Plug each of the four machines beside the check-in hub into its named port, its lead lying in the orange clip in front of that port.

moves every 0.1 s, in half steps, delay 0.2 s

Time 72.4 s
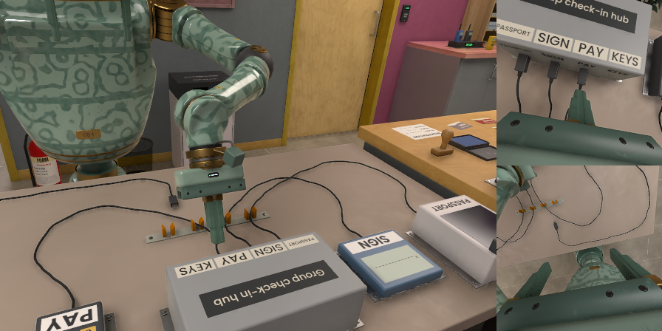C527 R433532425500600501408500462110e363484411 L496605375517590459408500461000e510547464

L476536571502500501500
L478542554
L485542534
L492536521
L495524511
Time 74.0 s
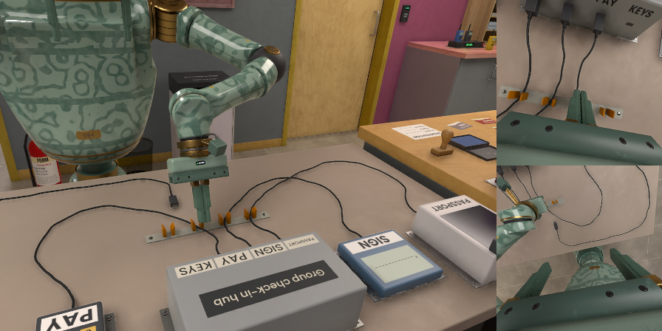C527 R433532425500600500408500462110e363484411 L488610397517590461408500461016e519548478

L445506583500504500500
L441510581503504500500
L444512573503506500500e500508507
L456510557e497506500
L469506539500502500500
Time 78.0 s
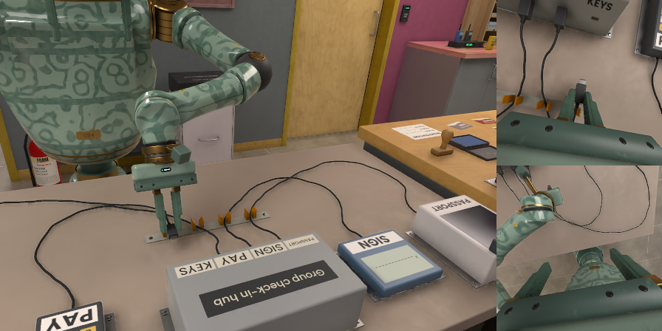C527 R433532425500600500408500462110e363484411 L474610386516591462408500461017e510551464

hold
hold
hold
L502522497500498500500
L506540485
L520536452
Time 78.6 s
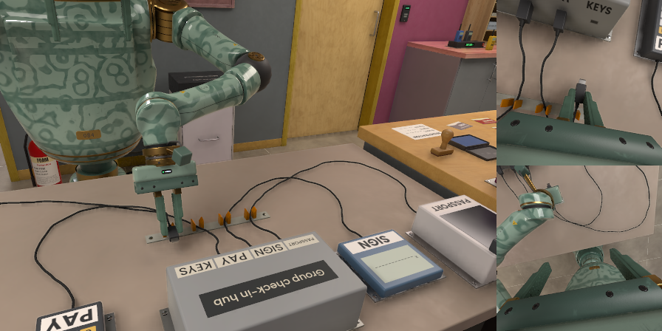C527 R433532425500600500408500462110e363484411 L474611386516591461408500461017e509551464

L534520423
L539502412498500499500
L534486419497500498500
L523466445494500498500
L510454475492500497500
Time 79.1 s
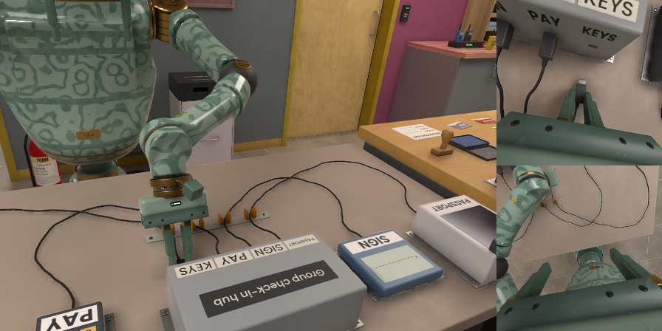C527 R433532425500600500408500462110e363484411 L481618369516591462408500460017e501554457

L504460491
L501478496497500498500
L501492496498500499500
hold
L499498502
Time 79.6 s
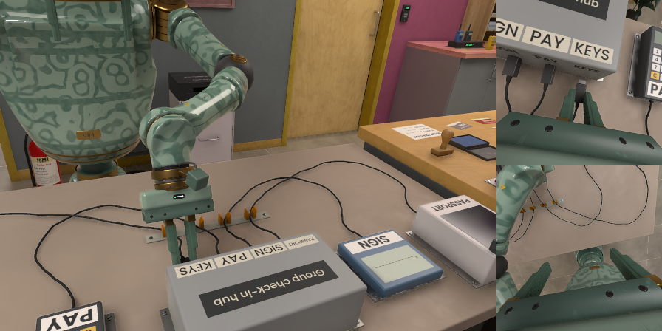C527 R433532425500600500408500462110e363484411 L483610364518589458408500460017e498551454

hold
hold
hold
L503498492
L505498486
L506498485e488490489
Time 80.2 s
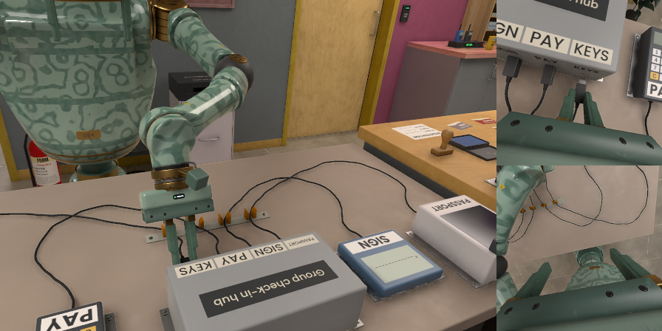C527 R433532425500600500408500462110e363484411 L483610363518589458408500460017e498551454

L507498487
L505498486
L509500481
L512500474
L513500468
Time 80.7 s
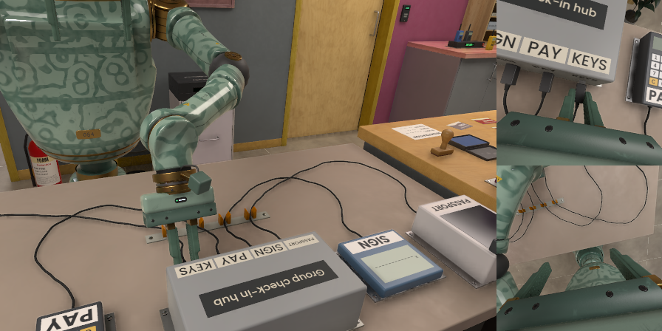C527 R433532425500600500408500462110e363484411 L485609361518589459408500460017e496549452

L512500474
hold
hold
hold
L513502472
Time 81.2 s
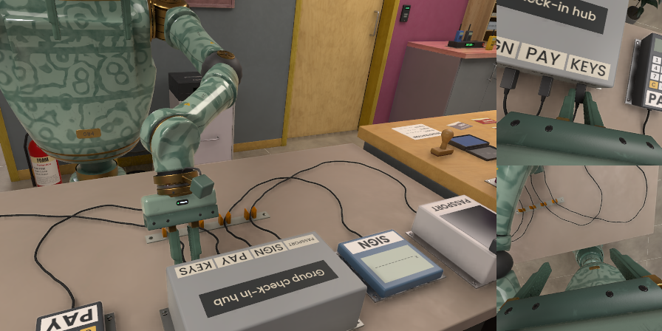C527 R433532426500600500408500462110e363484411 L485609359517591461408500460017e492549449

L514502471
hold
hold
L507502483
L502502494490500497513
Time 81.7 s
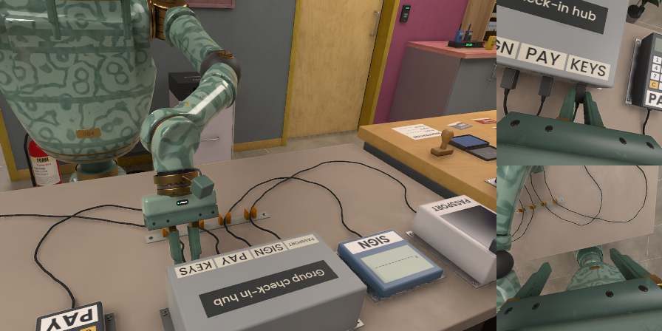C527 R433531427500600500408500462110e363484411 L485609359517591462408500460017e492549449

L501502496
L499504502
hold
L498496506
L496488505500500500500
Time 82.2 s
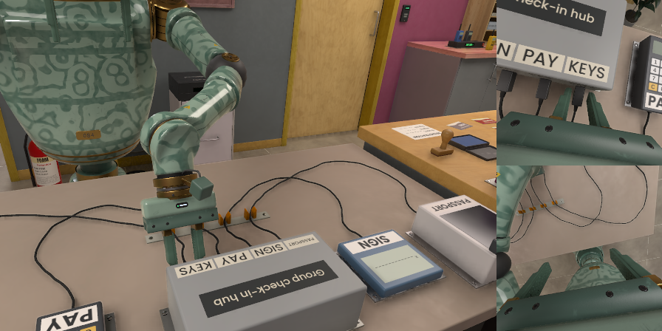C527 R433532424500600501407500462110e363484411 L485610358518589459408500460030e494549450

L496480509
L491476523
L485478538500500500470
L479488559504500501500
L476502574508500503500
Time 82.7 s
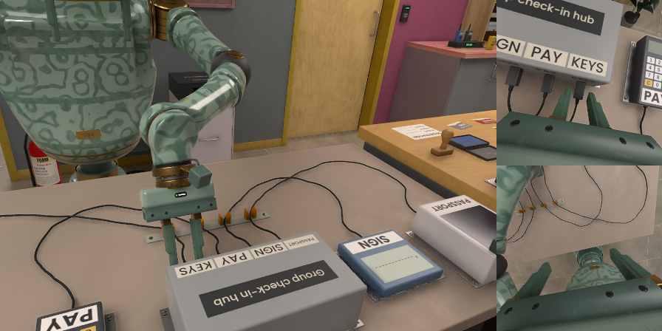C527 R433532425500600501408500462110e363484411 L484606361518589458408500460030e498548453

L472514583e542502538
L471524585503500502500
L474536570
L478544554
L485542534
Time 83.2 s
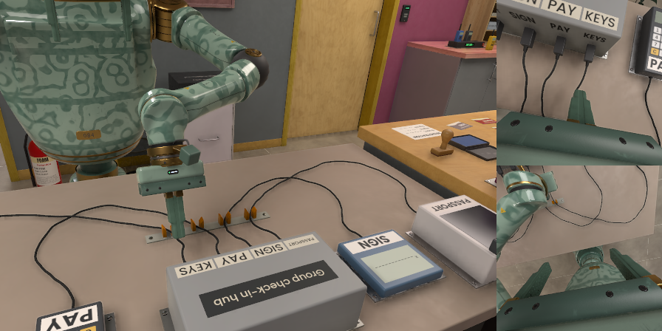C527 R433532425500600501408500462110e363484411 L478607380517590460408500460000e508549462

L490534520
L495524511
L498514506
hold
hold
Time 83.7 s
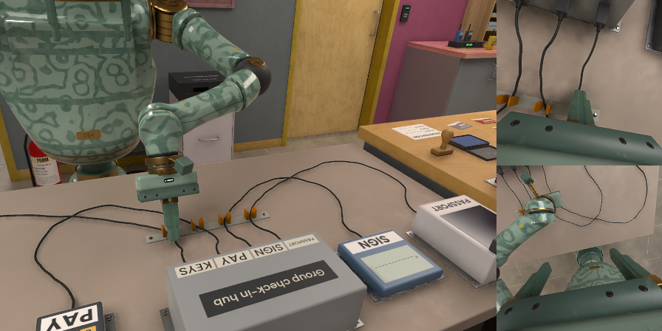C527 R433532425500600500408500462110e363484411 L474617388517591461408500460000e510554466

hold
L499488502
L499472504
L496456509
L494448518500500500540
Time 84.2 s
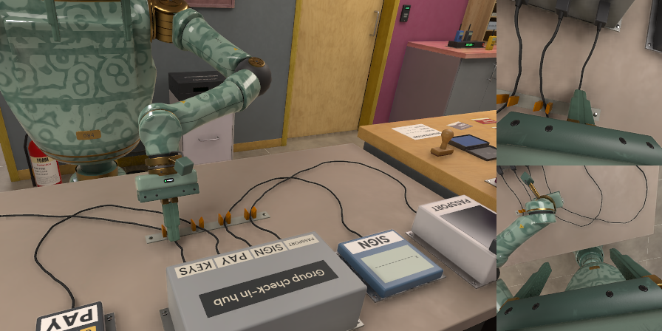C527 R433532425500600500408500462110e363484411 L474616389517591461408500460000e510554466

L499442529500500500540
L507438537500500500540
L513434544501500498540
L515432548503500500540
L512444538502500501521
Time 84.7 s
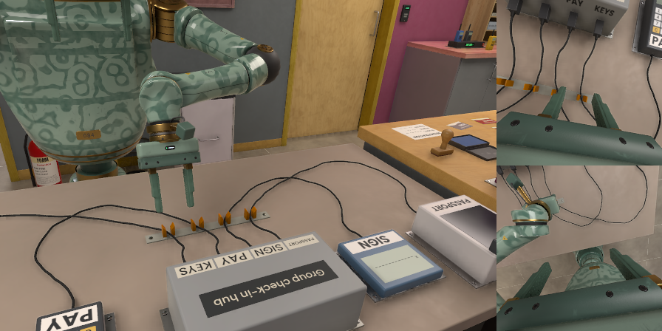C527 R433532425500600501408500462110e363484411 L475601396517590461408500461065e515547469

L507460527
L504476515
L503488507
L500496503
hold
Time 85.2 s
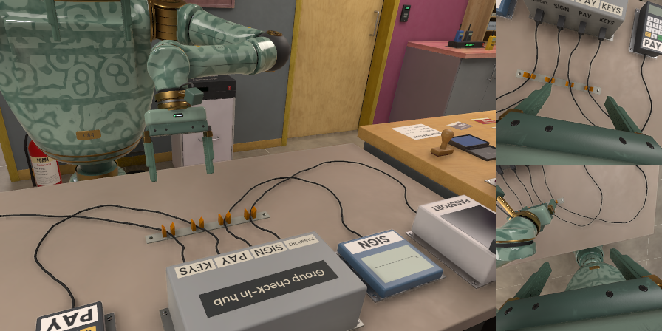C527 R433532425500600500408500462110e363484411 L477590403516591461408500461101e520540475

hold
hold
hold
hold
hold
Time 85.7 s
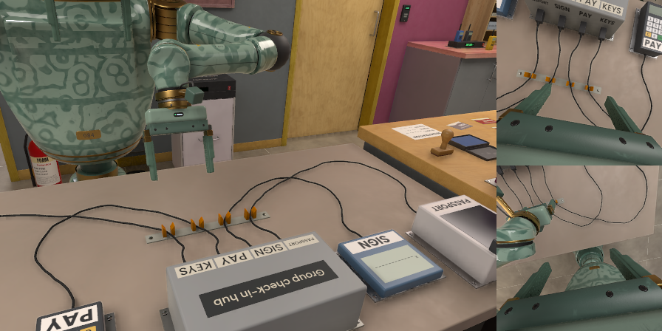C527 R433532425500600500408500462110e363484411 L477590403516591461408500461101e520539475

hold
hold
hold
hold
hold
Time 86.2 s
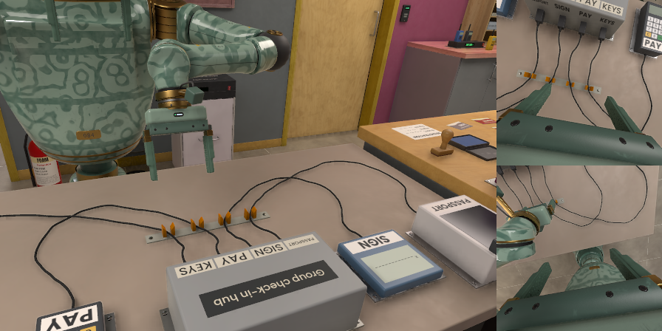C527 R433532425500600500408500462110e363484411 L477590403516591461408500461101e520539475

done
